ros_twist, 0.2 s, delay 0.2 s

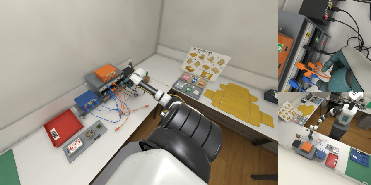R 529 -414 203, 60 65 -48, 26 -72 -65, 10, tips 15 29 124, 16 65 126, 7 43 74, -10 40 66, -21 39 59. Base. Head -50 48. Camera 42 -66 748, 43 -51 -75, -77 -64 0

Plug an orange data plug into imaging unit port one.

twist: {linear: {x: -0.026, y: -0.015, z: -0.012}, angular: {x: -0.69, y: -0.13, z: 0.26}}
gripper: {position: 0.010}
thumb: {thumb_x: 0.000, thumb_y: 0.000, thumb_z: 0.000}
index: {index_x: 0.000, index_y: 0.000, index_z: 0.000}
middle: {middle_x: 0.000, middle_y: 0.000, middle_z: 0.000}
ring: {ring_x: 0.000, ring_y: 0.000, ring_z: 0.000}
little: {little_x: 0.000, little_y: 0.000, little_z: 0.000}
cmd_vel: {linear: {x: 0.000, y: 0.000}, angular: {z: 0.00}}
head: {pan: 0.00, tilt: 0.00}
